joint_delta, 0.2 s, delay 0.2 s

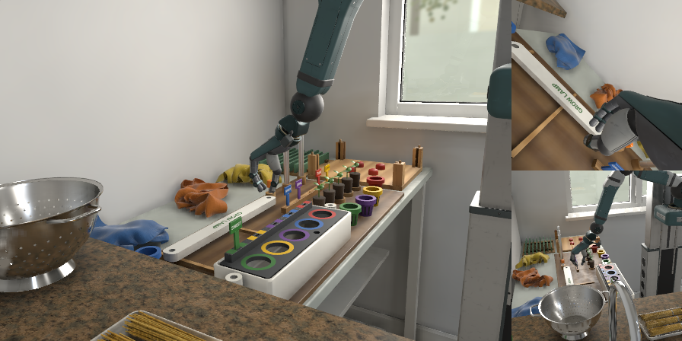R joints 94 61 99 -16 -5, 32 -587 113, -6 0 -100, 0 -100 0, 16, tips 15 31 124, 21 62 125, 4 63 125. Torso joints 824. Base. Camera 879 -41 427, -80 -54 -26, -55 83 -4

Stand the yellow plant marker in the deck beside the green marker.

R500500500500500501t500500500i500500500m500500500 B374500500
